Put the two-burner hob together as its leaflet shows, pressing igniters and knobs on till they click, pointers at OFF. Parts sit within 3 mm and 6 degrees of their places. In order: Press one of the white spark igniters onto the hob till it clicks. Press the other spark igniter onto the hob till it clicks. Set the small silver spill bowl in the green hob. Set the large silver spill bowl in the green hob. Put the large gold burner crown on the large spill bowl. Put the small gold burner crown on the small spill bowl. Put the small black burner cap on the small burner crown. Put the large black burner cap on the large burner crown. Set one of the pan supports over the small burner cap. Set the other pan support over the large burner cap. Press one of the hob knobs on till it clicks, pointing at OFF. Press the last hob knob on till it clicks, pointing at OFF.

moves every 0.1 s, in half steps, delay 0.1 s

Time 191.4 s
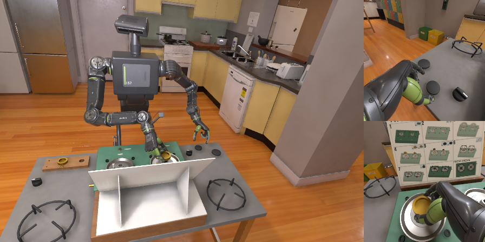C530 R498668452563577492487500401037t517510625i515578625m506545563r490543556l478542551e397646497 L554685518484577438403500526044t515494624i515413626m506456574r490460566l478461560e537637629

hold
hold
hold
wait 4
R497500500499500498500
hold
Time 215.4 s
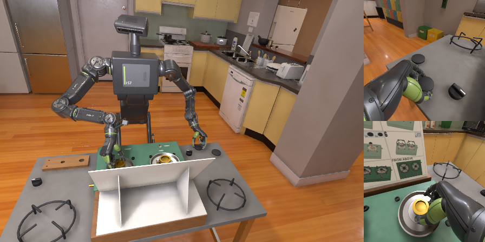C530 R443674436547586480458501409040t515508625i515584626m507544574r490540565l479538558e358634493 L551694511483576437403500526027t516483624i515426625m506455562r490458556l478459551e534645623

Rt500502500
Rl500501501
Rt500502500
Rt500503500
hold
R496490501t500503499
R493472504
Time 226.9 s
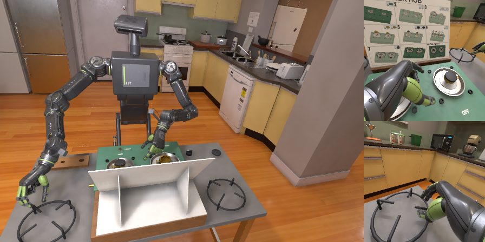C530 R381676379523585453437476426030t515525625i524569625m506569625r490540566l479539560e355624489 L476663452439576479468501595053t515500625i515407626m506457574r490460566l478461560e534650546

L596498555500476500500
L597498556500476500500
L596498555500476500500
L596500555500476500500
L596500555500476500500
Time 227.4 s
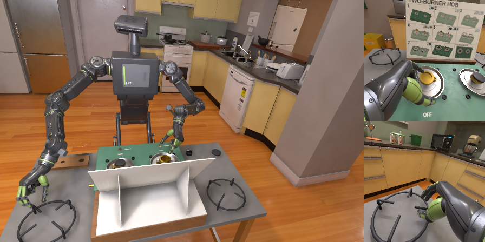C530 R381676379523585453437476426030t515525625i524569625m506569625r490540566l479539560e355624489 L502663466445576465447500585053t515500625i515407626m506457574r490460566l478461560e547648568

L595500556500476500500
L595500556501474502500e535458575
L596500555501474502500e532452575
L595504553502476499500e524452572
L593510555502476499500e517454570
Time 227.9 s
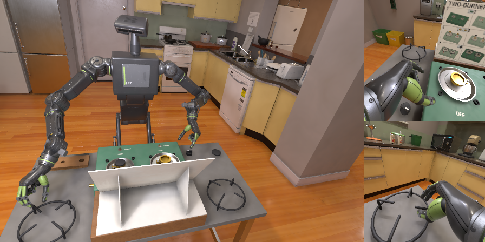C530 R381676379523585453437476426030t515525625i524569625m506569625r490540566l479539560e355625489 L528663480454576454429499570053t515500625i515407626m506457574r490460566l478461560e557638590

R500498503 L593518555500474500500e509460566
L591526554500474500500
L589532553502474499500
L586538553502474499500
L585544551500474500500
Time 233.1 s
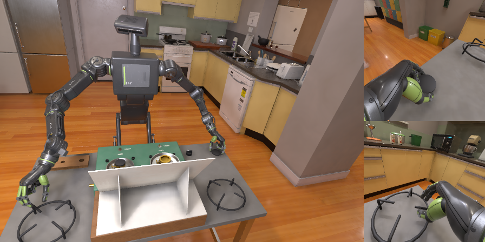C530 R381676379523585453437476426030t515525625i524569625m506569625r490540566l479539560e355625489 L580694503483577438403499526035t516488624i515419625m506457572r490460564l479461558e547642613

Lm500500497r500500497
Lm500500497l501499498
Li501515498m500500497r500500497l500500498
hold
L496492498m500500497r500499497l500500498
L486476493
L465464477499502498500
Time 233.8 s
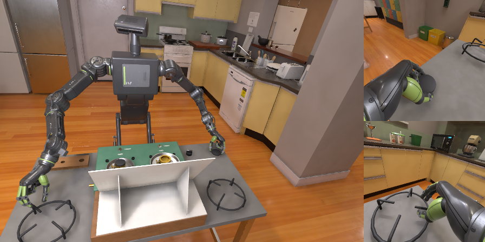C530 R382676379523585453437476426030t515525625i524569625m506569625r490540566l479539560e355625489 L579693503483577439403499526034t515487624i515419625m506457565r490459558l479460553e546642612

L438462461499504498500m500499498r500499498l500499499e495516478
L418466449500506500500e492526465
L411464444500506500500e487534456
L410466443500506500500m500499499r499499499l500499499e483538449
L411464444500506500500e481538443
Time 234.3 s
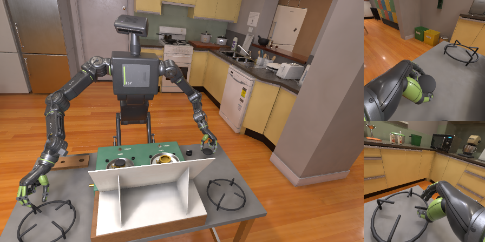C530 R381676379523585453437476426030t515525625i524569625m506569625r490540566l479539560e355624489 L560684491481577439404500530035t515487624i515419625m506456563r490458556l478459552e544647606

L411464444498506501500e477536436
L411466444498506501500e473536431
L411466444500506500500e471534425
L410466443500508500500e465530422
L410464443e460526419
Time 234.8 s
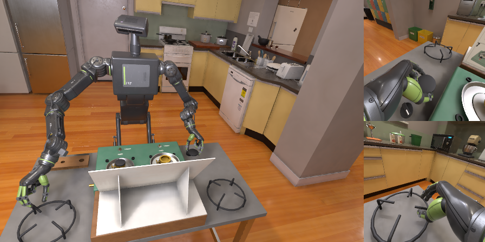C530 R381676379523585453437476426030t515525625i524569625m506569625r490540566l479539560e355625489 L536675475478577440406500535035t515487624i515419625m506455562r490458556l478459551e537657588

L411466444500506500500e457520418
L412466446500506500500e454516418
L412466446498506501500e452510418
L415466449498506501500e451504421
L420468452499506498500e454498427
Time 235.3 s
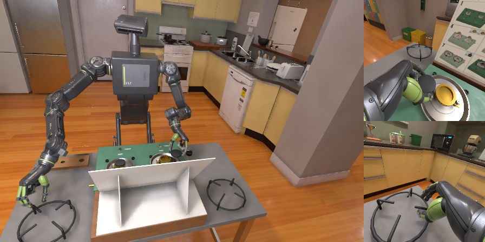C530 R381676379523585453437476426030t515525625i524569625m506569625r490540566l479539560e355624489 L512667460474577441408500540035t515487624i515419625m506455562r490458556l478459551e525663566

L438482464
L465506480500504500500
L488516495
L500508500
L503500503498500501500
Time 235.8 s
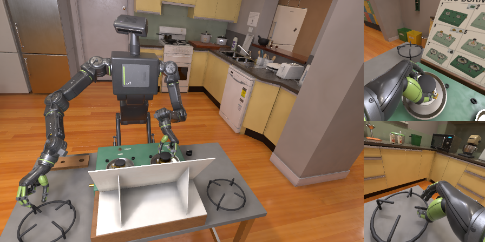C530 R381676379523585453437476426030t515525625i524569625m506569625r490540566l479539560e355624489 L500666453473577442409500543035t515487624i515419625m506455562r490458556l478459551e517663555

Lt502484498r500499500
hold
L501496502
hold
hold
hold
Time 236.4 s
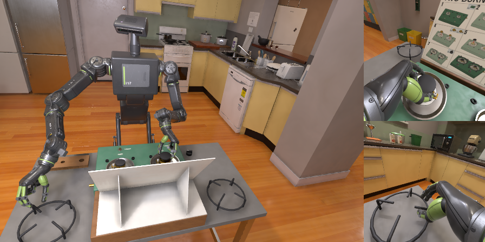C530 R381676379523585453437476426030t515525625i524569625m506569625r490540566l479539560e355624489 L500666453473577442409500542035t516487624i515419625m506455562r490457556l478459551e517663556

hold
hold
L503498503
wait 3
R503508497 L502506506
R504522492t500503500i500497500m500497500 L502512509501498502500
R505526490t501509498i500497499r500500499l500500499 L502510509
R505524493t500502500i500498500
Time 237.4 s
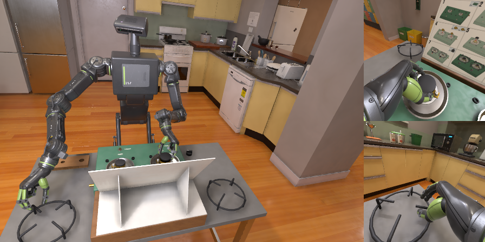C530 R382679378523585453437476426027t515526624i524568625m506568625r490540566l479539560e357625488 L500668453473577442409499542035t516487624i515419625m506455562r490457556l478459551e517663557

R503522495t501509498i500496499m500497499r500500499
R502522496t500497500i500501500m500501500r500500501l501500500
R503518497t500497501i500501501m500500501r500500501
R504514499i500501501
R503508500
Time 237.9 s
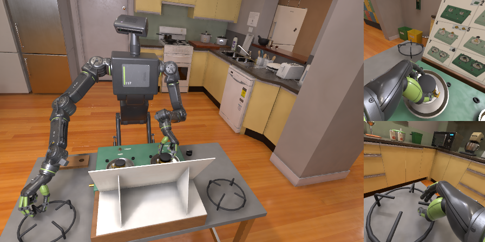C530 R382686376523585453437476426023t515528624i524567626m506566625r490540566l479539559e364628487 L500669454473577442409499542035t516487624i515419625m506455562r490457556l478459551e517663557

hold
hold
Rt500506500i500494500m500494500
hold
Rt500506500i500494500m500494500
Rt500505500i500494500m500494500
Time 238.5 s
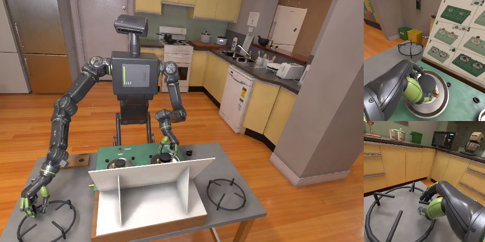C530 R382687375523585453437476426015t515532625i524562626m506561626r490540566l479539559e366628486 L500669454473577442409499542035t516487624i515419625m506455562r490457556l478459551e517663557

Rt500505500i500494500m500494500
Rt500505500i500493500m500494500
Rt500506499i500494499m500494499
Rt500506499
Rt501510497i499494498m500495498r500500499
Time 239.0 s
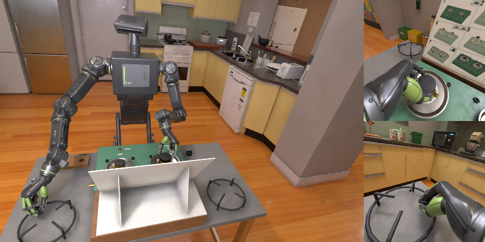C530 R382687375523585453437476426000t515539625i524552626m506552626r490540566l479539559e366628486 L500669454473577442409499542035t516487624i515419625m506455562r490457556l478459551e517663557

Rt502523490i497488495m499490494r500500497l500500498
Rt505535480i495482491m498484489
Rt505537477i494481490m499483489r500500497l500500497
Rt504529484i495484493m499488493r500500497
Rt504526486i496485493m499491494l501501498
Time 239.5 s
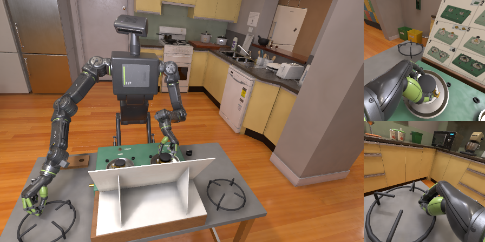C530 R383687375523585453437476426000t515545623i523550625m506546622r490540562l479539556e366628486 L500669454473577442409499542035t516487624i515419625m506455562r490457556l478459551e517663557

Rt503524487i496486493m499492495r500500497l501501498
R501492502l500501498
Rt502522489i496487494m499493496r500500497l500500498
R501492502t501515494i497490496m498496498l500500498
Rt501519491i497488495m498494497r499501498l500501498
Rt501515494i498490496m498496498
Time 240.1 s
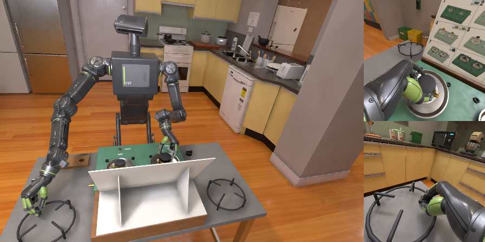C530 R382687375523585453437476426000t516545623i523551625m507547623r491540558l479540553e366628486 L500669454473577442409499542035t516487624i515419625m506455562r490457556l478459551e517663557

Ri497490496l500501499
Rr500501499
L501498502498500501500
Rr500502499 L500500500
L503502500
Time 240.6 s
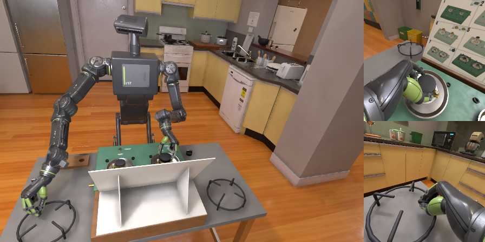C530 R382687375523585453437476426000t516545623i525551626m505547623r490542556l478542551e366628486 L500669453472577442409499542035t516487624i515419625m506455562r490457556l478459551e517663557

L501506502
L503510503
L500508503
hold
hold
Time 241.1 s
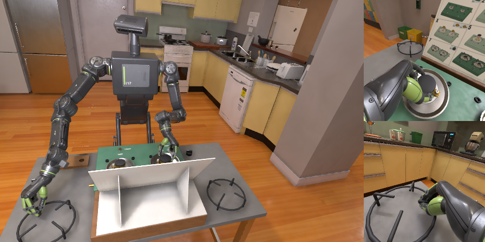C530 R382687375523585453437476426000t516545623i525551626m505547623r490543556l478542551e366628486 L500671453472577442409499542035t516487624i515419625m506455562r490457556l478459551e516664558

Ri496489495
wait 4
Lt500492499i500507499
Lt500501500i500501500
Lt500502500i500498500
Lt500504500i500496500
Lt500508500i500492500m500501503r500501502l500501501
L503500503m500501506r500503503l501503503
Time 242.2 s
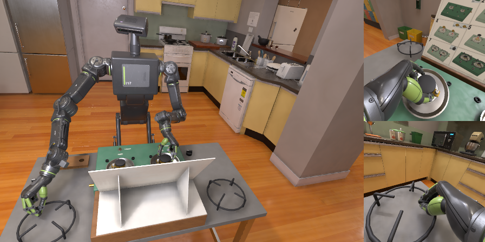C530 R382687375523585453437476426000t516545623i524551625m505547623r490543556l478542551e366628486 L500671453472577442409499542039t515490624i515416625m506455562r490457556l478459551e516664558

Lt500504500r500501505l501502505
Lm500500506r500501503
L501490504m500500505r500500502
L502476509m500501505r500500502l500500502
L511464509t499509500i500491500r500500502
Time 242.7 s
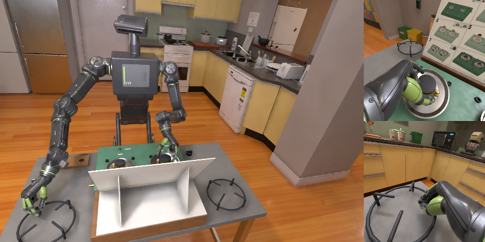C530 R382687375523585453437476426000t516545623i524551625m505547623r490543556l478542551e366628486 L500671453472577442409499542049t515496624i515410625m506456571r490459561l479461556e516664558

L522456510502500499500r500500502l500500502e522488486
L538454507502500496500t500507500r500500502l501500502
L558454501502500493500r500500502
L568456497501500492500r500500502
L567460499501500492500l500500501
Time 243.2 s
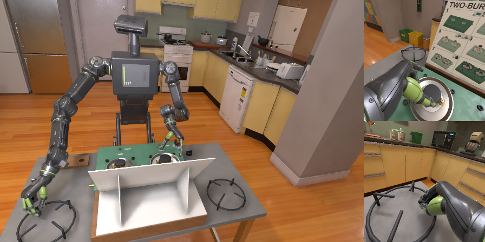C530 R382687375523585453437476426000t516545623i524551625m505547623r490543556l478542551e366628486 L509660455475578443409501542062t515506625i515401625m506457574r490459564l479461559e522661555

L552468500502498493500r500501501
L537476500502498496500
L523484499500500497500
hold
L503498503
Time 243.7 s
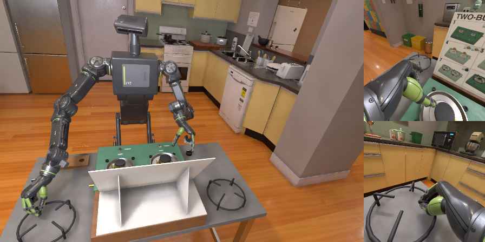C530 R382687375523585453437476426000t516545623i524551625m505547623r490543556l478542551e366628486 L521653454479580444409506541062t515506625i515401625m506457574r490460566l479461560e529657553

hold
hold
Li501500500m500500501
Lt500501500i503498500m499499512
Lt500504499i506495500m498485535
Lt500505499i507494499m499462546
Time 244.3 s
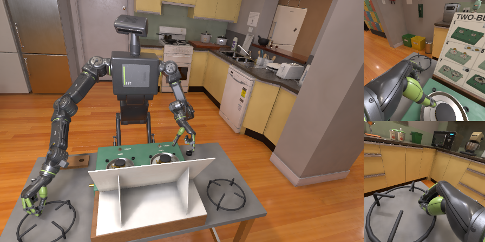C530 R382687375523585453437476426000t516545623i524551625m505547623r490543556l478542551e366628486 L521653454480580444409506541064t515507624i517399625m506457583r490460566l479461560e529657554

Lt500505499i506496499m501443535
Lm502454514
Lm501474501
Li500499500
Rt501514493i497490496
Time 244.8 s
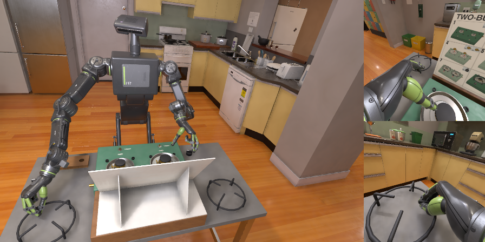C530 R382687375523585453437476426000t516545623i524551625m505547623r490543556l478542551e366628486 L521653454480580444409506541096t515512623i524395624m506396625r490460566l479461560e529657554

hold
Rt502515494
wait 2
R501476504 L516504497500500497500t500487501i500511501m500509500e512494498
R501456507i496489495m500495497 L535510489502498496500t500483501i500515501m500512500e518490500
R499444524t502517492i496488495m500494497 L557516483500498494500t500486500i500513500m500512500
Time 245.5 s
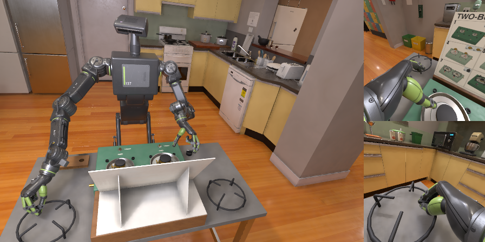C530 R382684375523585453437476426000t516545623i525551625m505547623r490543556l478542551e365628486 L523654453481580444409507541089t515504624i524402626m506400625r490460566l479461560e530656554

R502436546t503522489i495488495m500493496 L573520478502500493500t500487500i500511500m500512500
R503430568t503526487i495486494m500491495 L580524474501500492500t500485500i500512500m500512500
R505428580t504529484i494484492m500490494e419474534 L586524472501498492500t500486500i500512500m500512500
R506428584t505531482i493481491m500489493e428470535 L586528472502498490500t500489500i500512500m500512500
R509430584t505534478i491482491m499489492e439472533 L588526470502498490500t500492500i500510500m500512500
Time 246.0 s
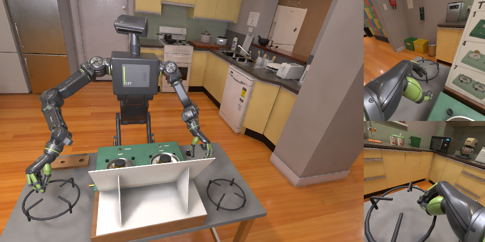C530 R383668390522585452437475426000t516546623i527548625m505543622r490543556l478542551e346623493 L544660445487583445409513540046t515482624i524422625m506419625r490460566l479461560e536652554

R520434583e452474527 L588526470501498492500t500499500i500505500m500505500
R533440582i492480489 L588528470501498492500t500498500i500503500m500505500
R552452580i493478489 L588528470502498490500t500498500i500502500m500502500
R568464574t505533479 L585526470501498489500t501485497i499508498m500508498r500499498l500499498
R583478564500500497500i493480490 L580524471499498490500t500495499i500503499m500503499r500499500l501500500
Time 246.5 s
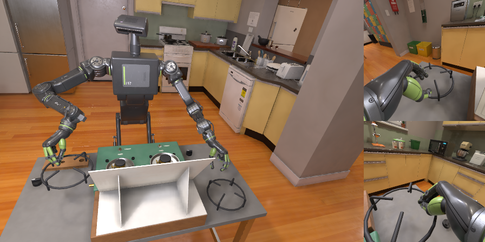C530 R391653412522585452437475426000t516547622i525550625m505543621r490543556l478542551e335618500 L568668437495585447410519540030t515476624i524431625m506430625r490460566l479461560e540646549

R590488557e543524474 L573522475501498492500t500503501i500498501m500500501r500500501l500500501
R595496553i493479489e554524468 L553516482502500493500l500500501
R595498551e562528468 L533510490
R592504553e568532472 L516504497
R587512560e566534479 L506496500499498498500
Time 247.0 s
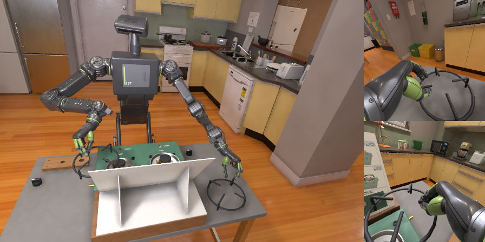C530 R416651426523585452437476427000t516547622i524550626m505543621r490543556l478542551e346624493 L583674431499585448411524540029t515475625i523431626m506431626r490460566l478461560e541640541

R574526566e559538489 L498496501
R561538566499500498500t505533480e550540500
R545542556e539536506
R531540542500500497500e528530508
R514536522e513522510
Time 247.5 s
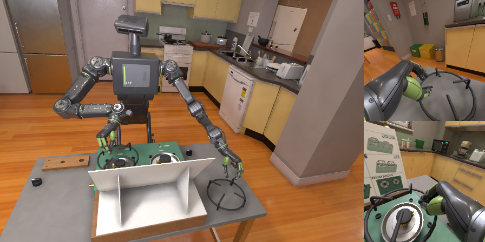C530 R433661442523584452437475427000t516547622i524550626m505543621r490543556l478542551e361634491 L584673431500585448411524539030t515475625i523431626m506431626r490460566l478461560e541640540

R505530509e504514507
R500516503e500506506
R497504503e500502503
Re498498501
hold
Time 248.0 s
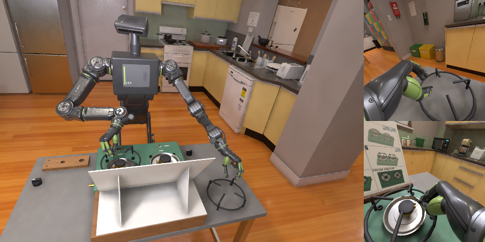C530 R434667444523585452436476427000t516547622i524550626m505543621r490543556l478542551e363637493 L584673431500585448411524539030t515475625i523431626m506431626r490460566l478461560e541640540

hold
R498496501499500498500
hold
hold
hold
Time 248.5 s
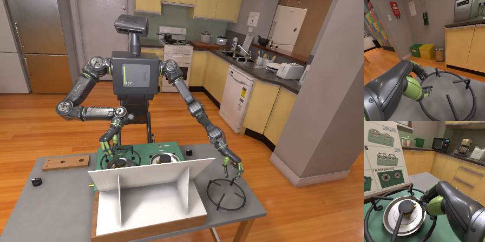C530 R434667444524584452437476427000t516547622i524550626m505543621r490543556l478542551e363637493 L583674431500585448411524539030t515475625i523431626m506431626r490460566l478461560e541640540

hold
R497498503 L497496503
hold
L497496503
hold
hold
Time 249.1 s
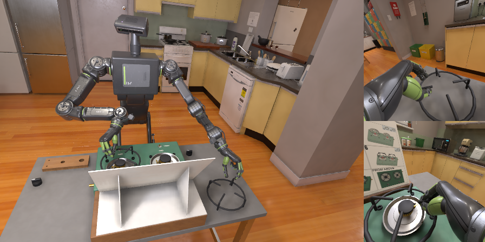C530 R434667444524584452437476427000t516547622i524550626m505543621r490543556l478542551e363637493 L583673431500585448411524539030t515475625i523431626m506431626r490460566l478461560e541640540

R498500501493506498500m499490493 L502510499
R498504501490512498500 L502524496t500497499i500502499m500501499
R500508503490512498500t504533480 L500528494t500493499i500504499m500503499r500500499l501500499
R500506503492510499500i493479489 L502526493t500499500i500501500m501500500r500501500l501500500
R498502501494506500500 L503522495t500494499i500503500m500503500r500500499l500500499
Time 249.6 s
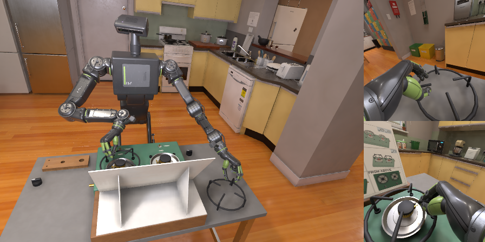C530 R434669443520581445431472433000t516547622i524550626m505543621r490543556l478542551e365639494 L584679430500585448411524539023t515471624i523433625m506433625r490460566l479461559e539640538

R498498501 L499520496t501488497i499506499m500506498r500500497l500500498
Ri493480490 L496518495t500502500i501500500m500501500r500499500l500500501
L497514497r500500501l500500501
L497508500t499508502i501497501r500500502
Ri493478489
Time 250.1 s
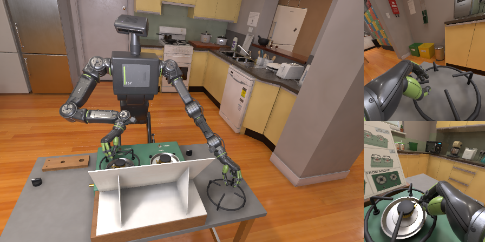C530 R434669443519581444430471434000t516547622i524551626m505543621r490543556l478542551e367640494 L584685428500585448411524539022t515471624i524434625m506434625r490460565l479461559e536638534

hold
Lt500494500i500506500m500505500
hold
Lt500494500i500507500m500505500
Lt500495500i499507500m500505500
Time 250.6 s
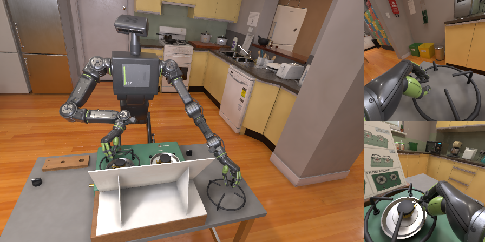C530 R434669443519581444430471434000t516547622i524550626m505543621r490543556l478542551e367640494 L584685428500585447411524539014t515468624i524439626m506438625r490460566l478461559e536639534

Lt500496500i499507500m500505500
Lt500495500i500507499m500505500
Lt500495500i500505499m500505500
Lt500495500i500502500m500505500
Lt500498500i500501500m500501500
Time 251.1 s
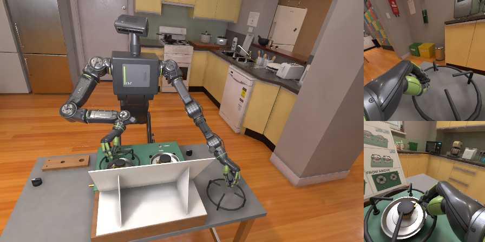C530 R434669443519581444430471434000t516547622i524550626m505543621r490543556l478542551e367640494 L584685428500585448411524539000t515461625i524447626m506446625r490460566l478461559e536639534

Lt501491496i498506497m500503497r500500499l500500499
Lt503477489i496513494m499510494r500500497l501500497
Lt505465479i495519490m498516490
Lt506466479i495519490r500500497l501499497
Lt505467479i496520490r500500497
Ll500500498
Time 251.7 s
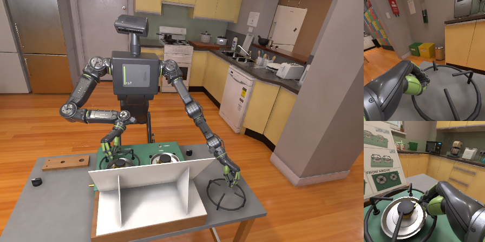C530 R434669443519581444430471434000t516547622i524550626m505543621r490543556l478542551e367640494 L584686428500585448411524539000t516455622i523450625m506452622r490460563l479461556e536639534

Rm499490494 L498488501t504468480m498512492r500500497l500500498
L498488501l500500498
Li495520490r500499497l500499498
Lr500499497l500499498
hold
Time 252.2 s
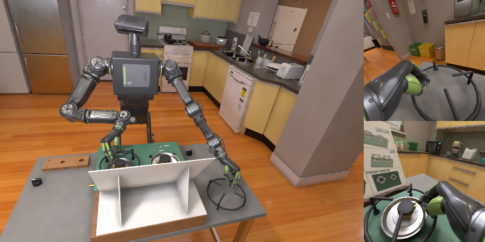C530 R434669443519581444430471434000t516546623i524550626m505542621r490543556l478542551e367640494 L584685428501585448411524539000t516454622i523449625m506452622r490459559l479460553e536638534

L497492503r500499498l500499499
hold
R497496503499502498500
R497498503
R498500504
